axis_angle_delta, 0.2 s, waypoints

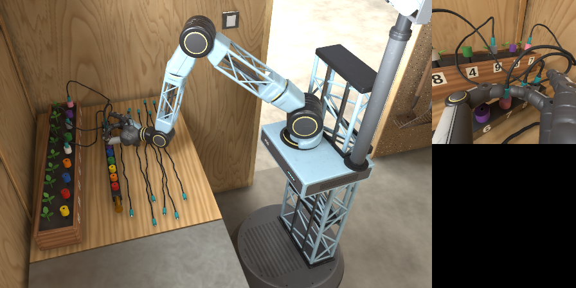R 779 -403 958, 79 -58 -18, -59 -81 0, 5, tips 0 -10 156, 30 94 176, 0 18 158, -30 95 176. Base. Camera 822 1015 2073, -28 -70 -66, -93 36 2

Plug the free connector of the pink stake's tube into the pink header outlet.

position: -0.1 0.0 -0.6; rotation: 0.55 0.83 0.02 0.3; gripper: 0.0; thumb: 0.0 2.1 -1.6; index: 0.0 0.0 0.0; middle: 0.0 -3.6 -2.6; ring: 0.0 0.0 0.0
base: 0.0 0.0 0.0
